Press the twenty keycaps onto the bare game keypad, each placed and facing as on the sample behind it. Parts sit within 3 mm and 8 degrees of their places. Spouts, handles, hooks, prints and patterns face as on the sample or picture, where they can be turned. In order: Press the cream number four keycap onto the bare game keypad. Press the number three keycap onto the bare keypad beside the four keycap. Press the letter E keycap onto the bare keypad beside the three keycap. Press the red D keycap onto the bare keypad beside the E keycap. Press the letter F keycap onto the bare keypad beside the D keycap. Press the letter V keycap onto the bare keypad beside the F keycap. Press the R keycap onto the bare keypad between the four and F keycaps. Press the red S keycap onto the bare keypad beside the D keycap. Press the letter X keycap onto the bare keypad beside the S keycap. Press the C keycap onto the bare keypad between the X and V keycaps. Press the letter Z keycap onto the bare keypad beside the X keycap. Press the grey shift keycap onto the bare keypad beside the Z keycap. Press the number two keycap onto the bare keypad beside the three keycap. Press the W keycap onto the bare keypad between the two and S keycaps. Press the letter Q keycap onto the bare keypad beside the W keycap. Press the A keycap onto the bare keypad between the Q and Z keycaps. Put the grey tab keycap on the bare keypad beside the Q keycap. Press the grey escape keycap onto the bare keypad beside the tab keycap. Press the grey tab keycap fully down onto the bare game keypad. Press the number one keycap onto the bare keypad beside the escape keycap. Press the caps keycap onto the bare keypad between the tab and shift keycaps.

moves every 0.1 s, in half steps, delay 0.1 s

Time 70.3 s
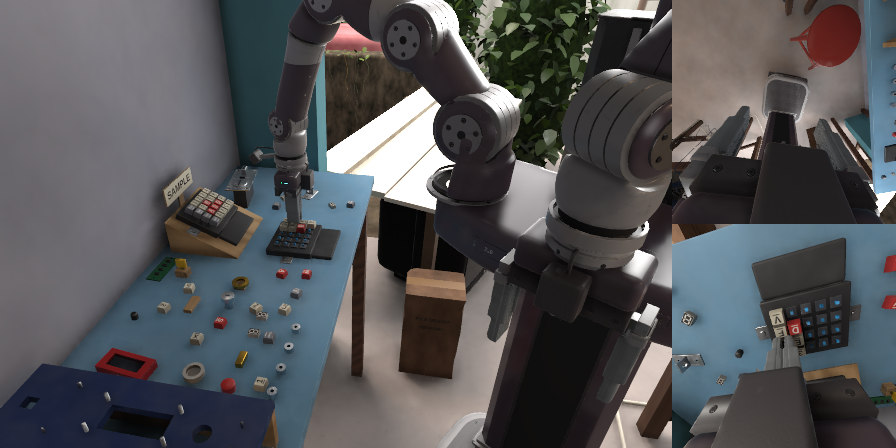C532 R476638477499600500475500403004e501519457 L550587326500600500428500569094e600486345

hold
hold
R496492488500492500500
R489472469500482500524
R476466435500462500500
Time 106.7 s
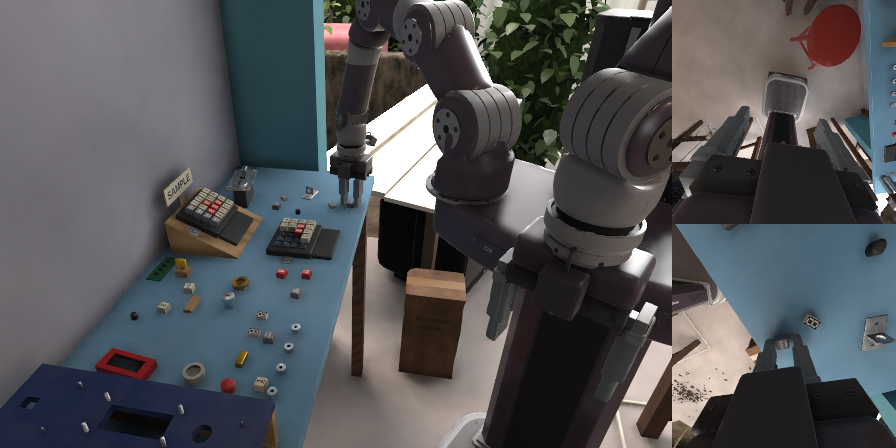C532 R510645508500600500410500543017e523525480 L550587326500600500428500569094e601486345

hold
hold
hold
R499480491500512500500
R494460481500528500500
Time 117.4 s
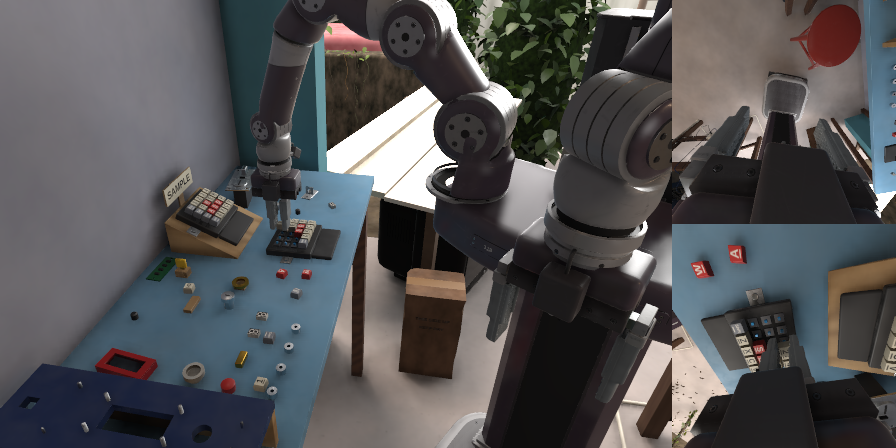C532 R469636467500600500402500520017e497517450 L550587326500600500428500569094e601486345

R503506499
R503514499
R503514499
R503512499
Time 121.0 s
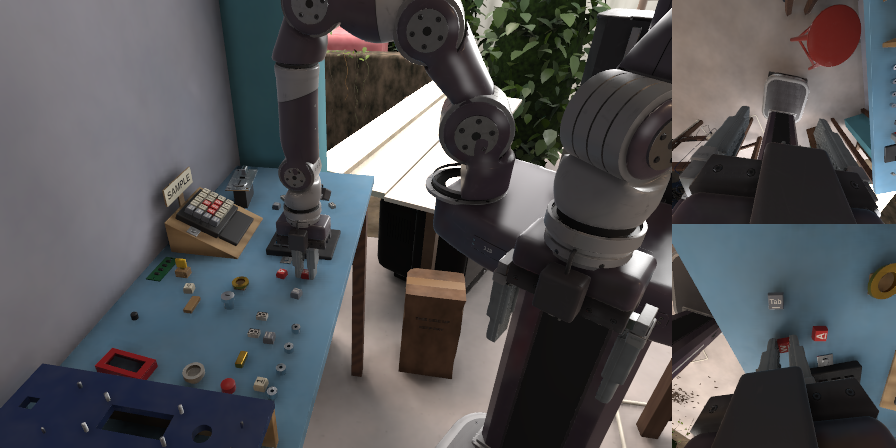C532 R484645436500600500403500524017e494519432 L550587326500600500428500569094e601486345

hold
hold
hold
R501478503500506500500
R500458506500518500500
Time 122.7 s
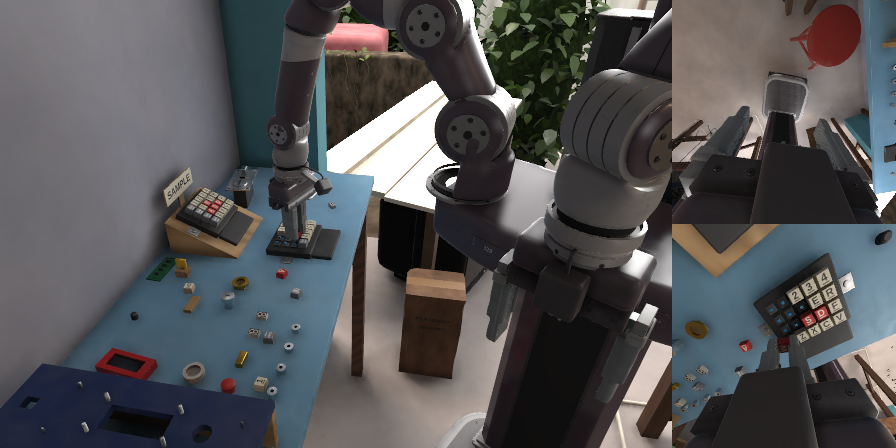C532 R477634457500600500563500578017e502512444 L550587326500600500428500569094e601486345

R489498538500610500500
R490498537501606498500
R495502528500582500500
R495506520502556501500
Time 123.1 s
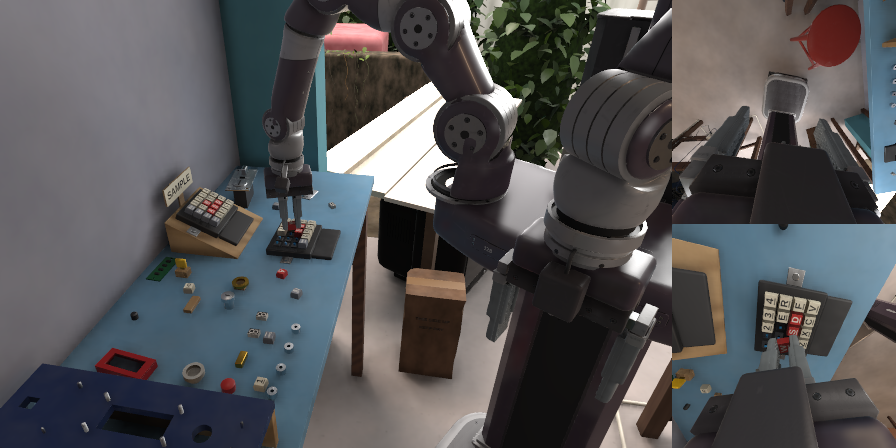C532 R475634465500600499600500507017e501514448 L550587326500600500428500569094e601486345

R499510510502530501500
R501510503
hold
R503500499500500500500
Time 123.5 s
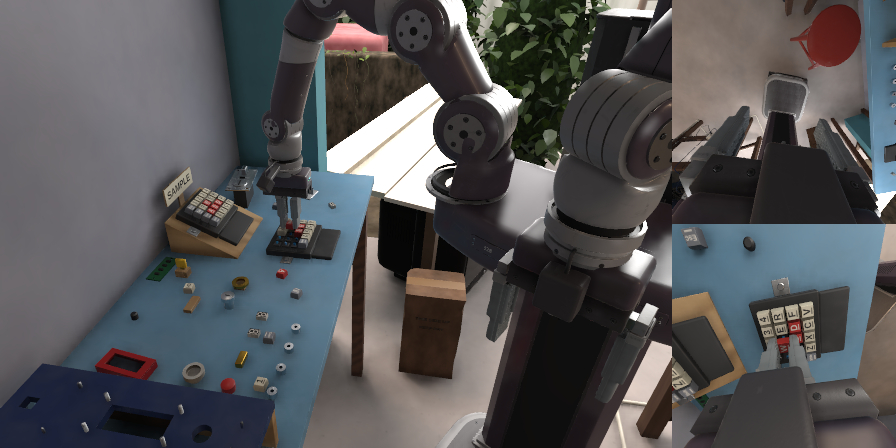C532 R474636468500600500598500480017e501516450 L550587326500600500428500569094e601486345

hold
hold
R499504497500500500507
R499508497
R500508500
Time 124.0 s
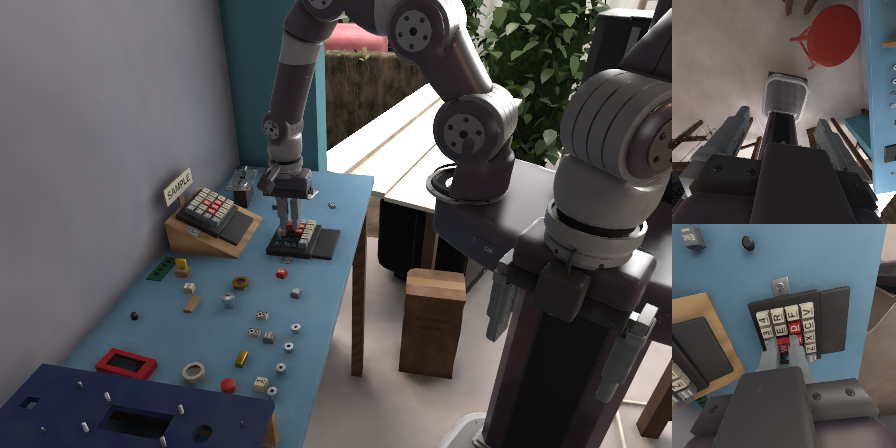C532 R474637468500600500598500480017e500517450 L550587326500600500428500569094e601486345

R500504500
hold
R503500499500498500510
R503498499500498500504
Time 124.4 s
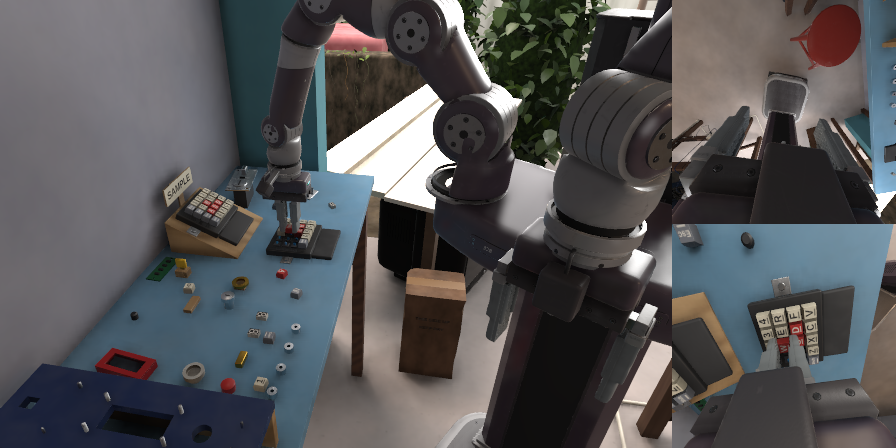C532 R474638468500600500598500480017e500518451 L550587326500600500428500569094e601486345

hold
hold
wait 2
R503496499500500500507
R503492499
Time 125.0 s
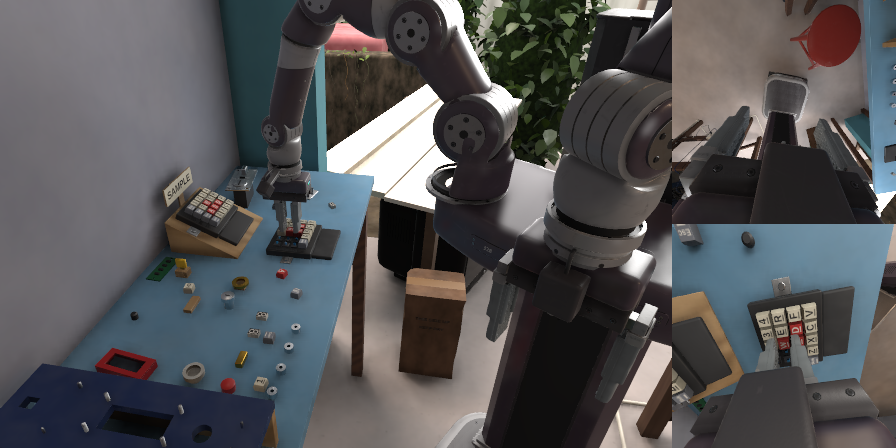C532 R474638468500600500598500481021e500518451 L550587326500600500428500569094e601486345

R500488500
R500490500
hold
hold
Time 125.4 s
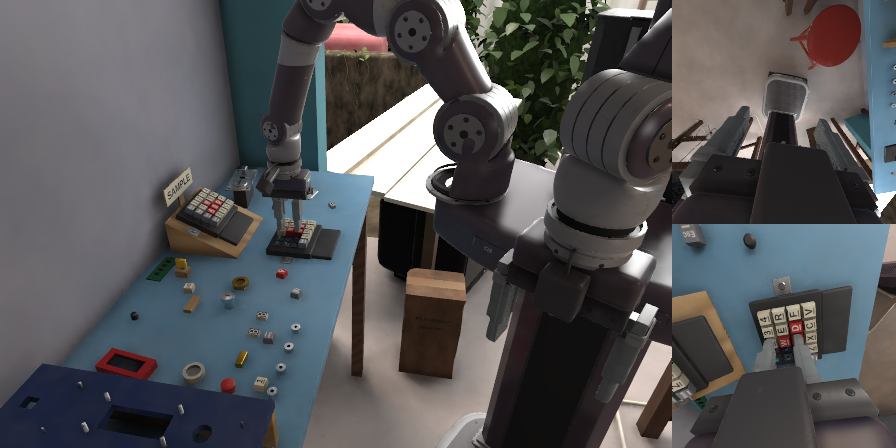C532 R474637468500600500598500481028e500517450 L550587326500600500428500569094e601486345

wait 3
R503500499500500500479
R504500501
R504502501
R502506501
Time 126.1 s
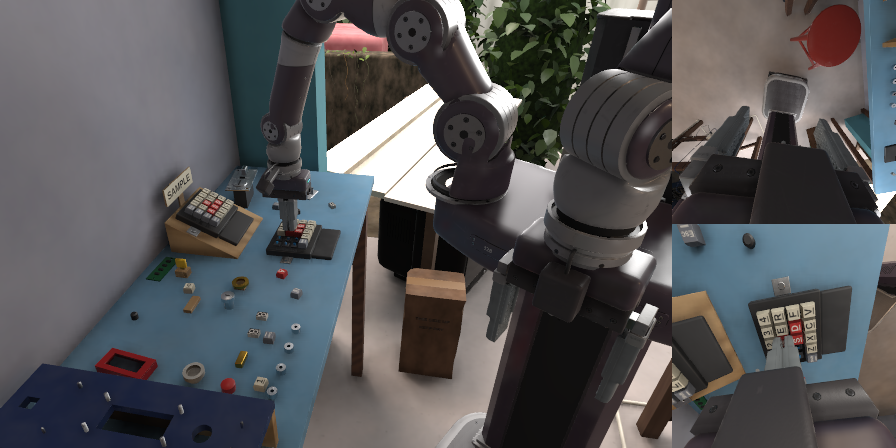C532 R474637468500600500598499481004e500517451 L550587326500600500428500569094e601486345

R501514498
R501520498
R503520499
R503518499500500500500
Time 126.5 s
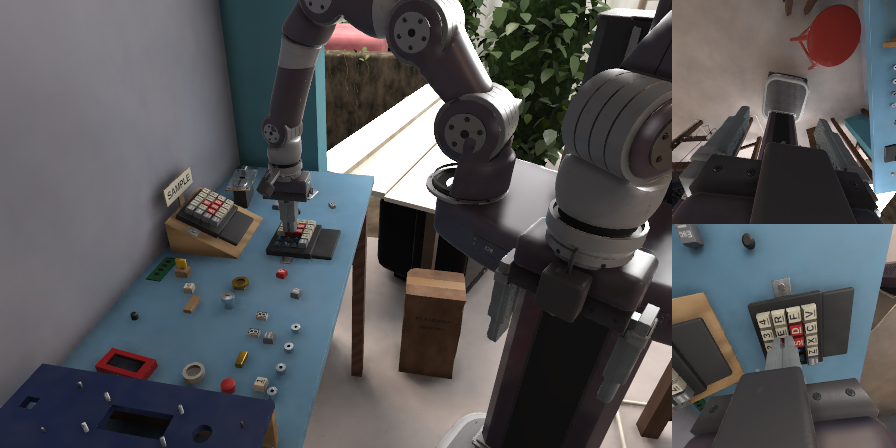C532 R474638468500600500598500481004e499518451 L550587326500600500428500569094e601486345

hold
hold
R494494492498494499500
R481472481498480499524
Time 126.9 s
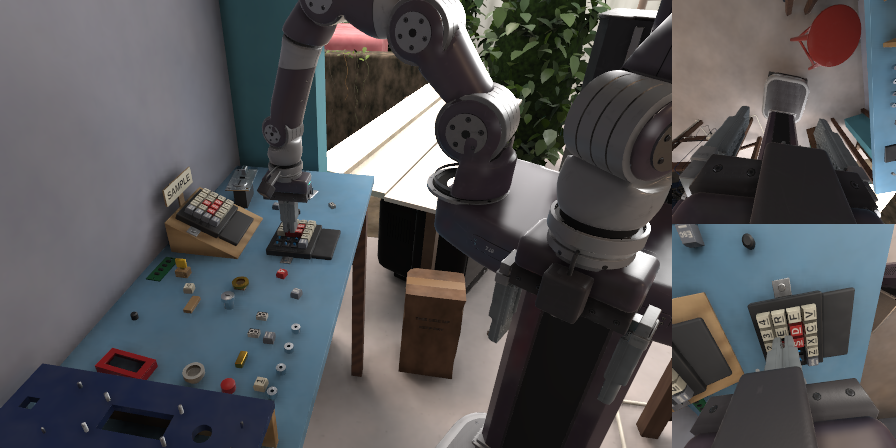C532 R474638468500600501598500481004e499518451 L550587326500600500428500569094e601486345

R454466461500454500500
R433478437500430500500
R417492421499412502500
R406496417499402502500
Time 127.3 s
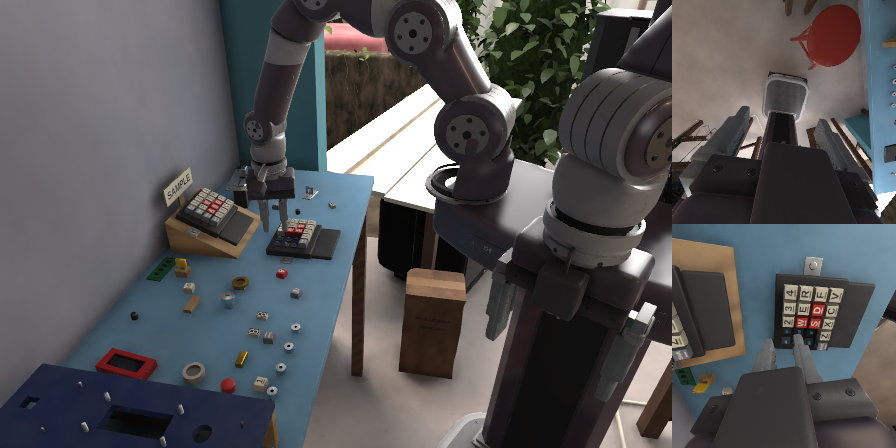C532 R465634460501600500599499513028e496516444 L550587326500600500428500569094e601486345

R402498416497400501500
R403498414497398501500
R404498415499400502500
R408500418499404502500
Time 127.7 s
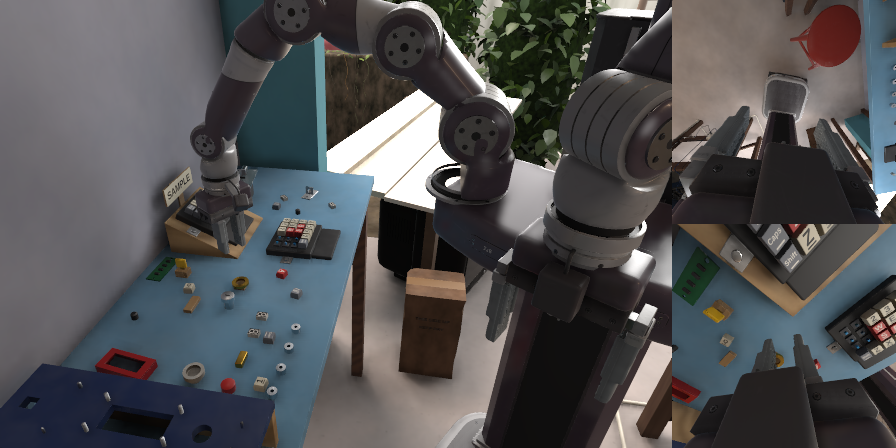C532 R444634442501600500565499576028e487523432 L549587326500600500428500569094e601486345

R424510432497420501500
R443522449497440501500
R469526473499468502500
R490524492499488502500
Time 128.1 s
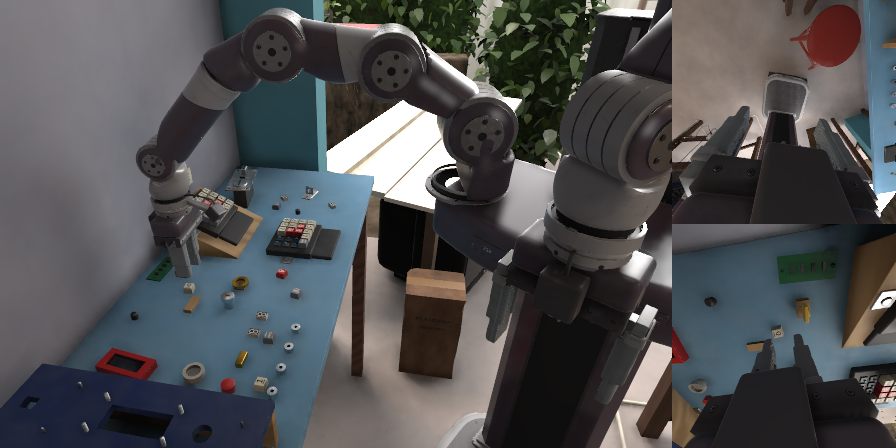C532 R427636428501600500511500599028e479534423 L549587326500600500428500569094e601486345

R500512500
hold
hold
R502498501499500502500
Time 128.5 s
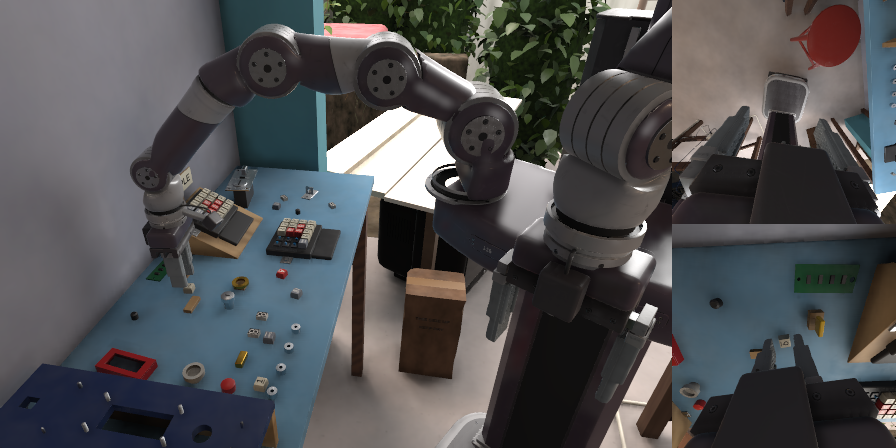C532 R425640427500600500506500600028e478537422 L550587326500600500428500569094e601486345

hold
hold
R503516499
R503530499
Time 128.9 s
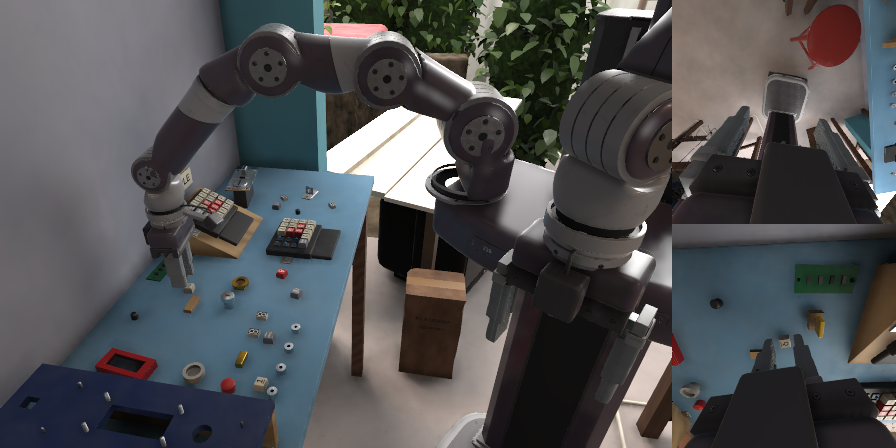C532 R425640427500600500506500600028e478537422 L549587326500600500428500569094e601486345

R503526499
R504512499500500500484
hold
hold
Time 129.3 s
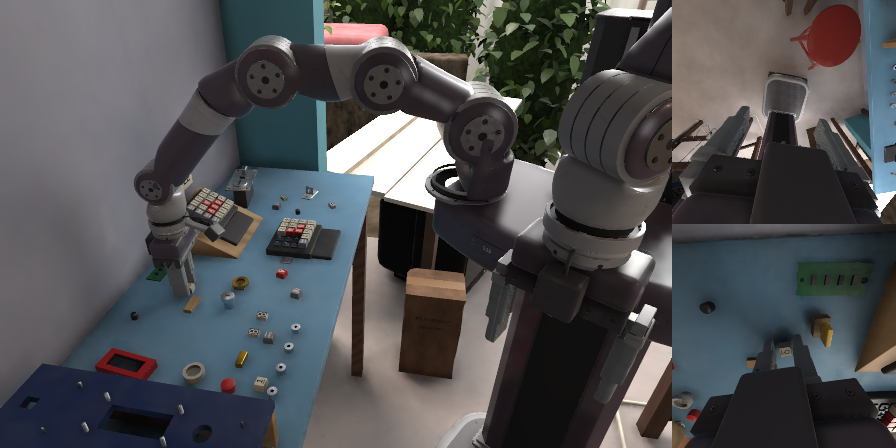C532 R425645426500600500506500600016e477541422 L549587326500600500428500569094e601486345

R502496501
hold
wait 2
R509478505500494500500
R519458513500486500500
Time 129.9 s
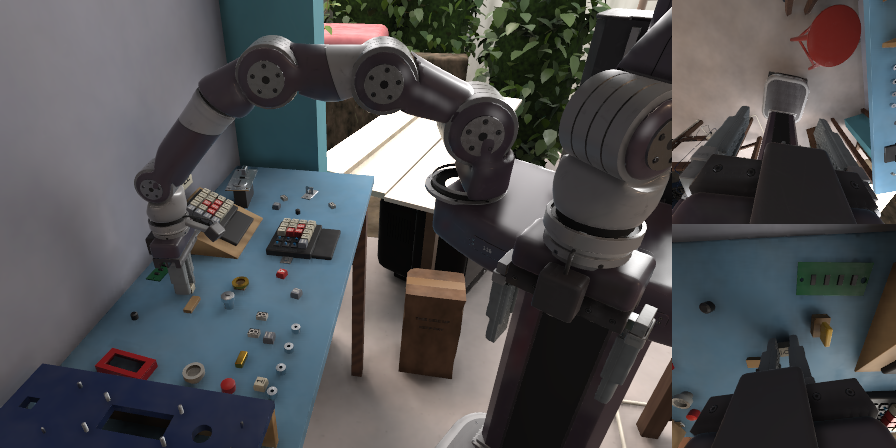C532 R425645427500600500506500600017e477541422 L549587326500600500428500569094e601486345

R543444529500466500500
R569444547500446500500
R588462564500426500500
R599486574501416498500
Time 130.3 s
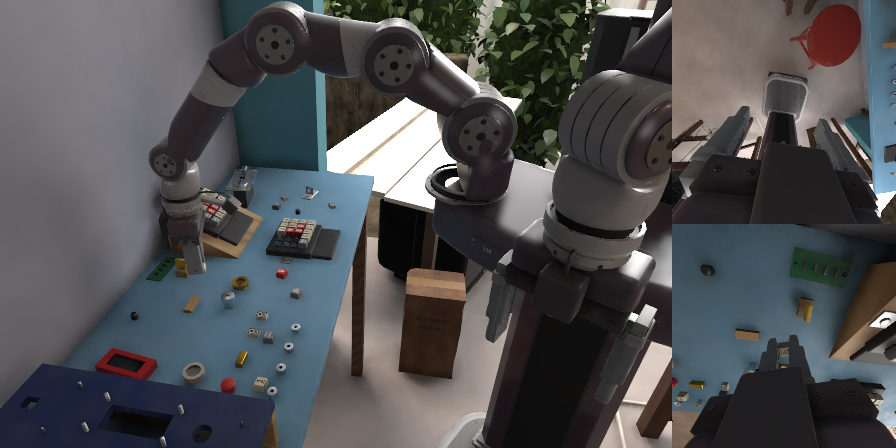C532 R433635432499600500481500598017e483528426 L549587326500600500428500569094e601486345

R604496578501410498500
R606498579501408498500
R605498576501410498500
R597500569502418501500
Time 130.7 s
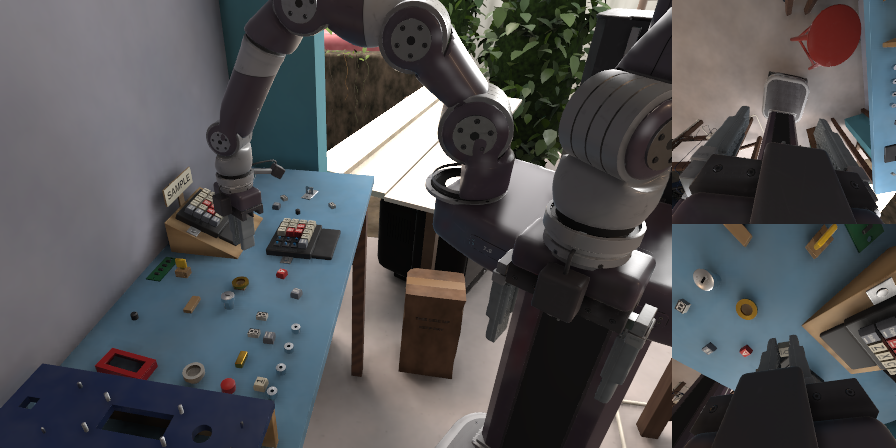C532 R455634449499600499425500566017e492518436 L549587326500600500428500569094e601486345

R579504554502436501500
R555508538501456498500
R529510520501476498500
R510510508501490498500
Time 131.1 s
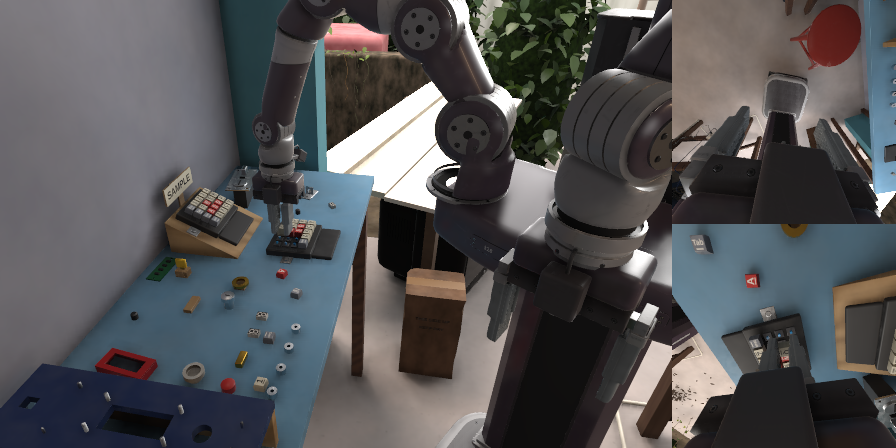C532 R471634460499600500403500524017e500515445 L550587326500600500428500569094e601486345

R504506501
hold
hold
hold
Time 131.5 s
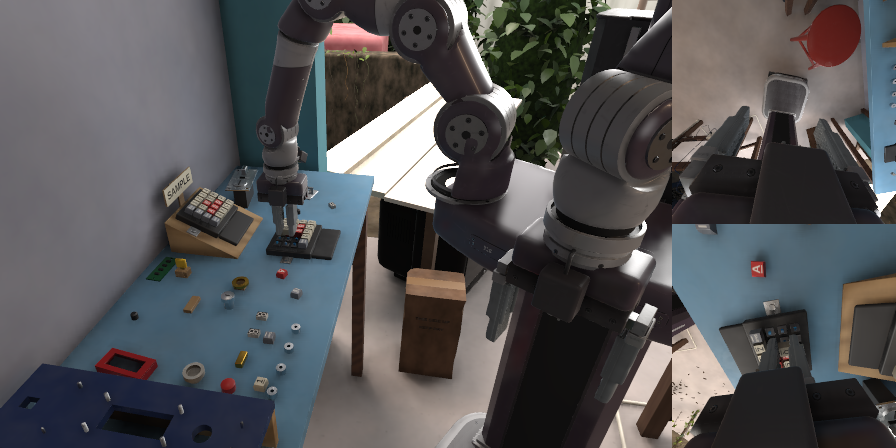C532 R473636461500600500402500520017e499516446 L550587326500600500428500569094e601486345

R501508498499500502490
R501516498
R503516499
R503512499502500501500
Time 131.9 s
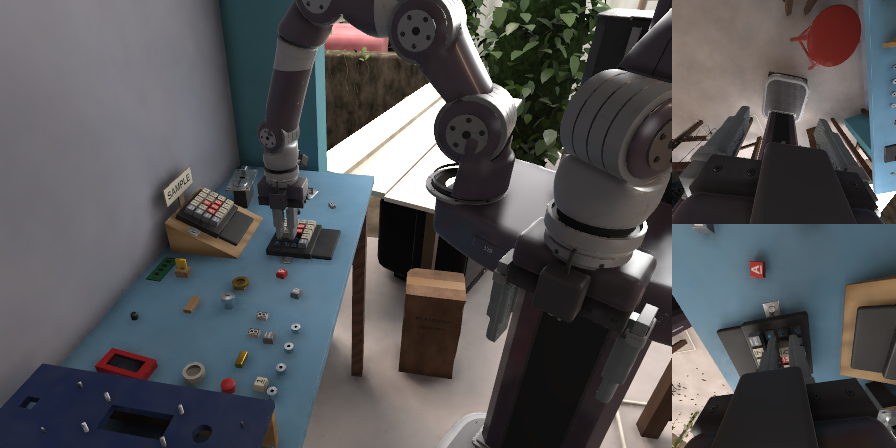C532 R473639461500600499402500520016e499518447 L550587326500600500428500569094e601486345

R503516499
R503520499
R503516499
hold
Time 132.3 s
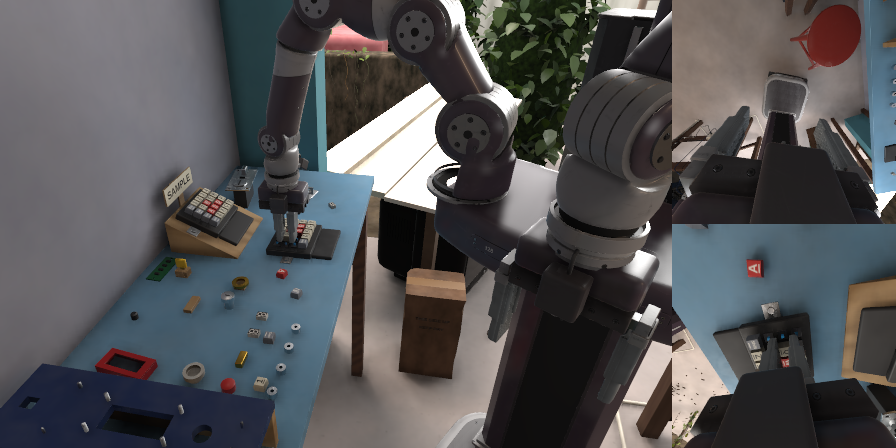C532 R473640461500600501402499520016e498519447 L550587326500600500428500569094e601486345

hold
R503508499498500499512
R503502499
R500500500
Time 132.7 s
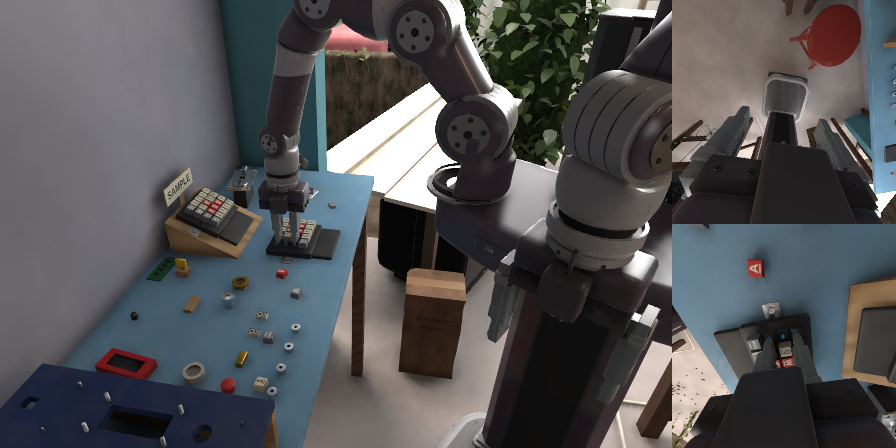C532 R473640461500600500402500520028e498519447 L550587326500600500428500569094e601486345

R498498499
hold
R501494496
R503478486500502500500
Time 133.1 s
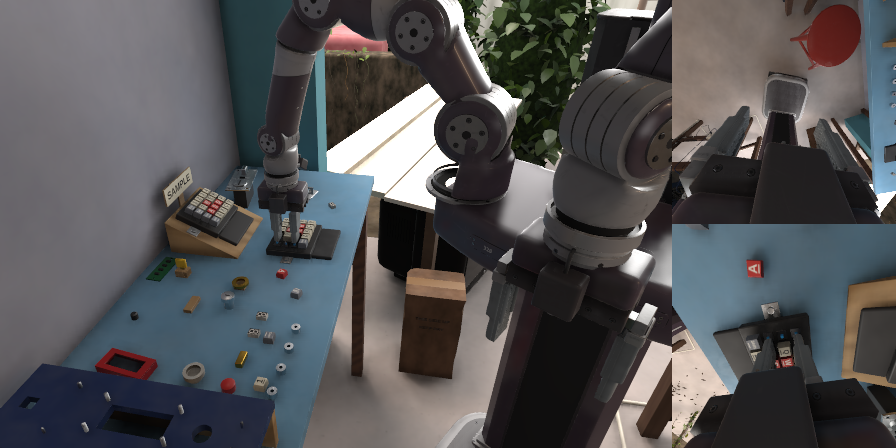C532 R472640461500600500402500520028e498519447 L549587326500600500428500569094e601486345

R502464469500508500500
R499466434500518500500
R499480403500526500500
R498502402500526500500
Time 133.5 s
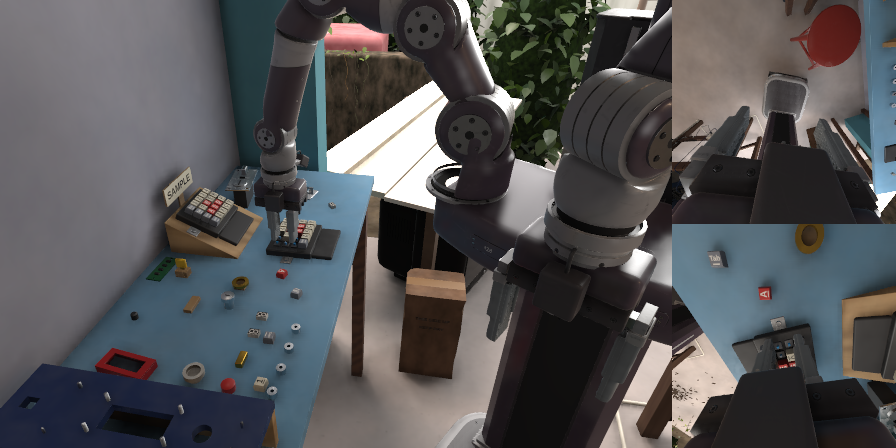C532 R472634451500600500404500529028e499514441 L550587326500600500428500569094e601486345

R498520419500522500500
R500528451498514499500
R501524479
R504514495
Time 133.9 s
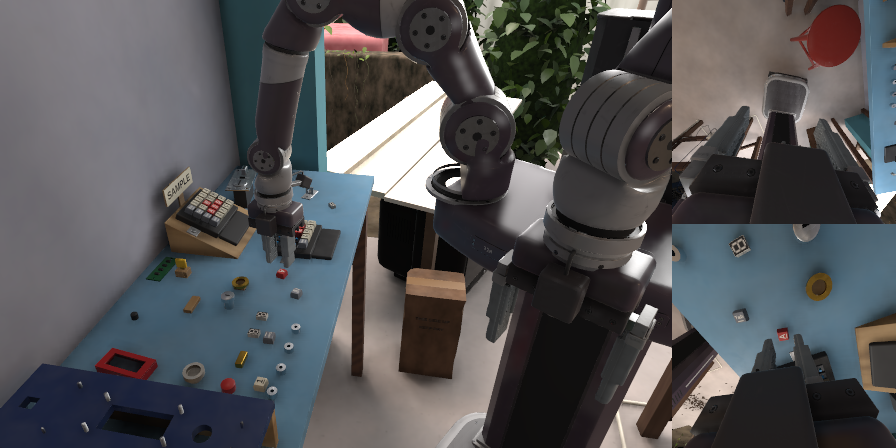C532 R471639437500600501409500542028e496515430 L549587326500600500428500569094e601486345

hold
hold
hold
R500518500
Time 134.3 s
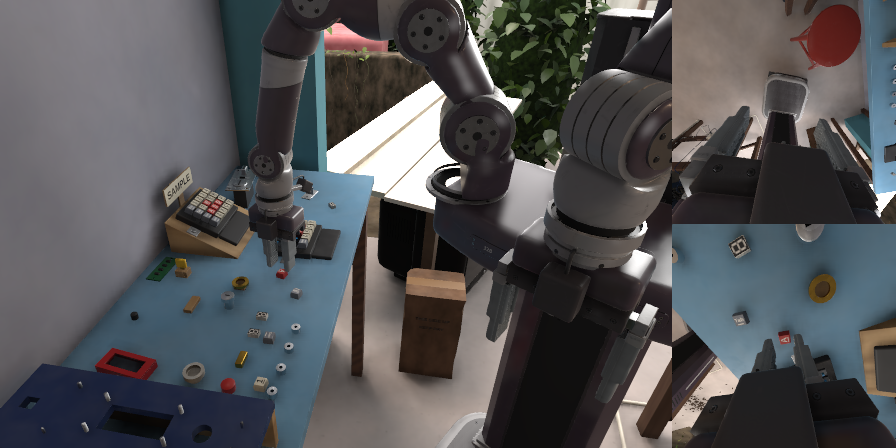C532 R471640436500600500409500542028e495517430 L550587326500600500428500569094e601486345

R500532500
R502526501
R502512501500500500484
hold
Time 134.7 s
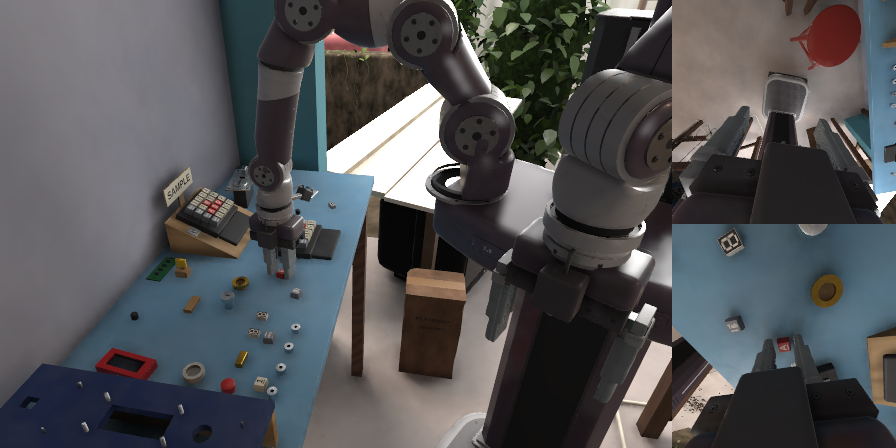C532 R471645436500600500409500542028e492521431 L549587326500600500428500569094e601486345

hold
hold
hold
hold
R503480503500512500500
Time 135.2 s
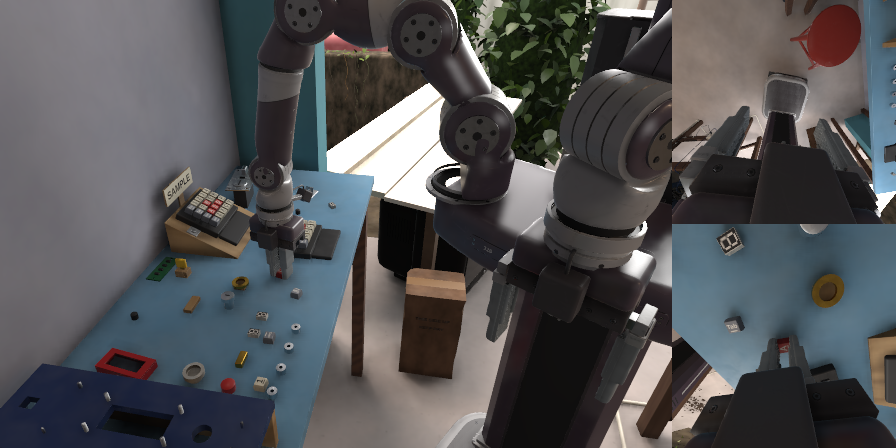C532 R471645436500600500409500542016e492521431 L549587326500600500428500569094e601486345

R504458508502528501500
R507444517502558501500
R510444527500588500500
R510464533500606500500
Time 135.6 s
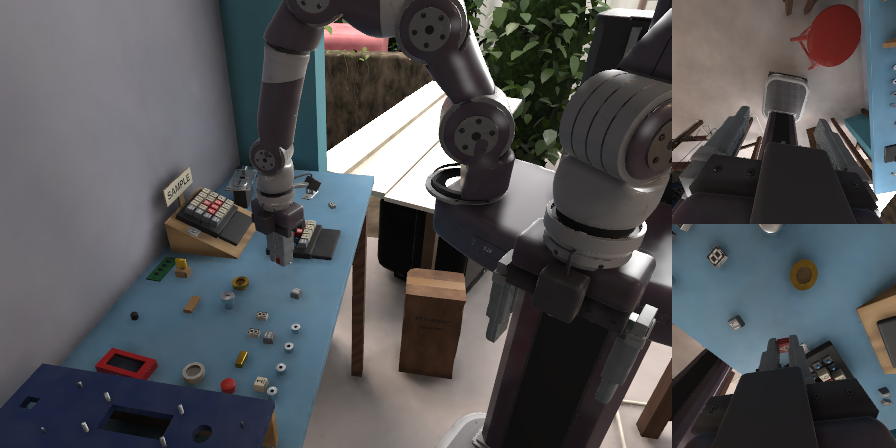C532 R472637439499600500427499568016e496515431 L550587326500600500428500569094e601486345

R512486534500612500500
R509496535500614500500
R510498533500614500500
R512498534501616498500
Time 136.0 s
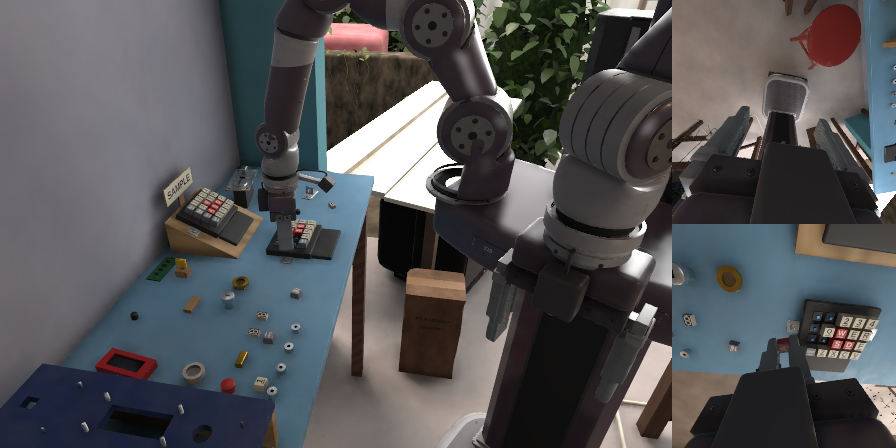C532 R474634447500600500502500600016e500512436 L549587326500600500428500569094e601486345

R512498534501614498500
R509498535500614500500
R509498535502614501500
R510498533502614501500
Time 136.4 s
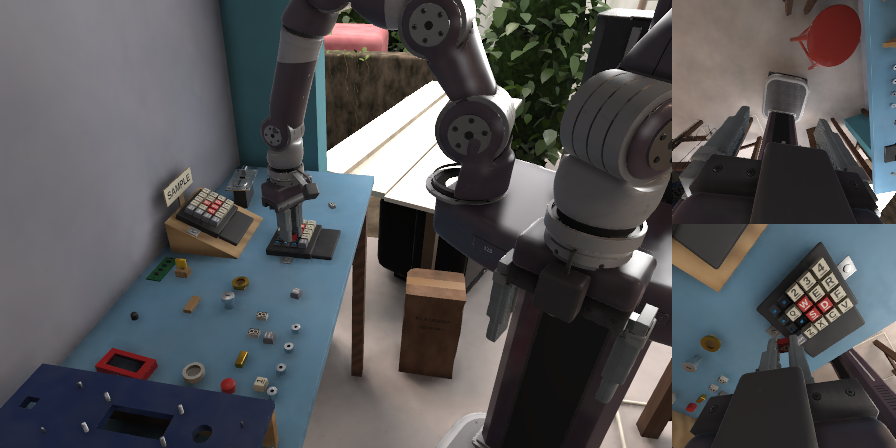C532 R476634454500600500577500564016e501512441 L550587326500600500428500569094e601486345

R511500531500612500500
R509504529500596500500
R507508522501574498500
R506510513503544499500
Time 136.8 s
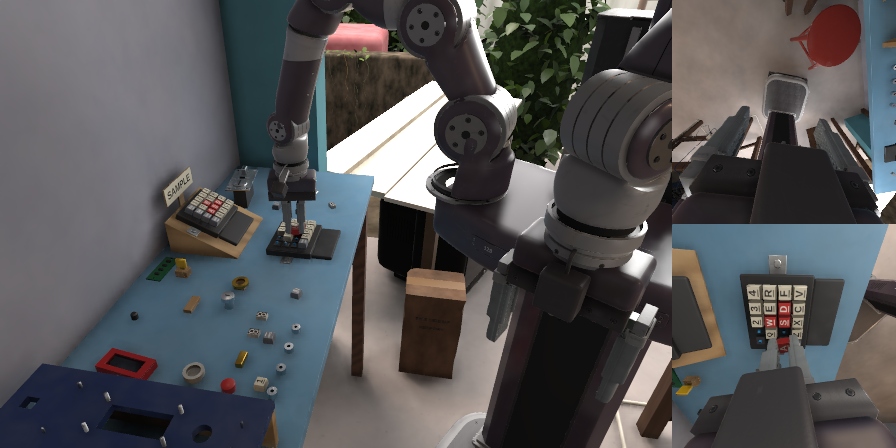C532 R478634461500600500600500494016e503513446 L550587326500600500428500569094e601486345

R502508505502516501500
R503504499
hold
R503498499500500500500
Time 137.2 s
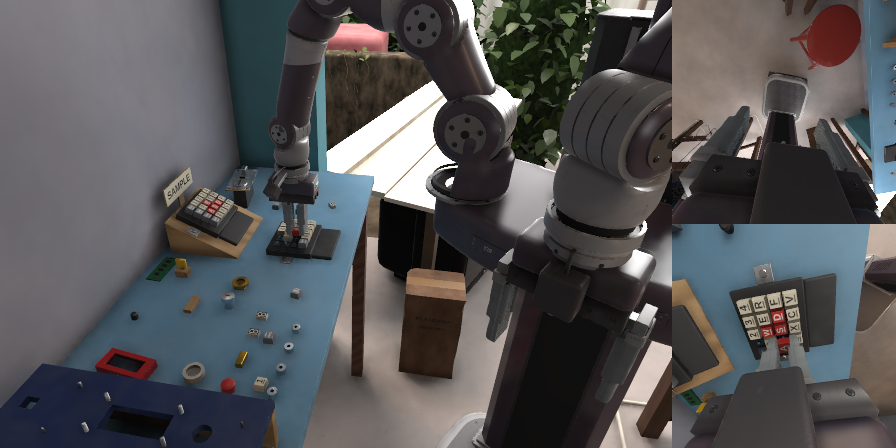C532 R478636462500600500598500481016e502515447 L550587326500600500428500569094e601486345

hold
R500498500500500500507
R500504500
R500508500
R500508500
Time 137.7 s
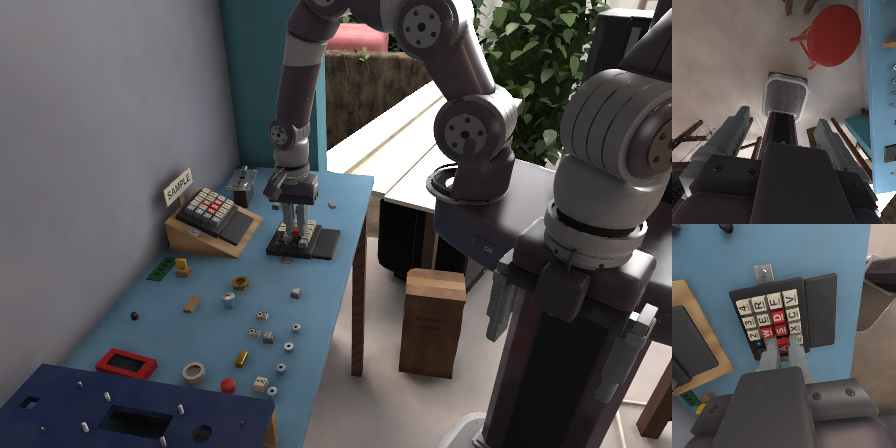C532 R478637462500600500598500481016e502515447 L550587326500600500428500569094e601486345

R501506498
hold
R503498499500500500510
R503498499500500500505
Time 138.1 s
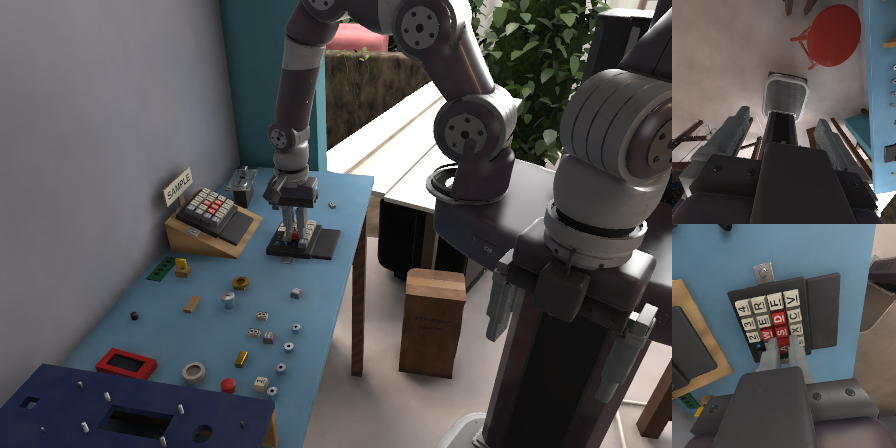C532 R478638462500600500598500481017e501516447 L550587326500600500428500569094e601486345

hold
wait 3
R502496501500500500506
R502492501
R503488499
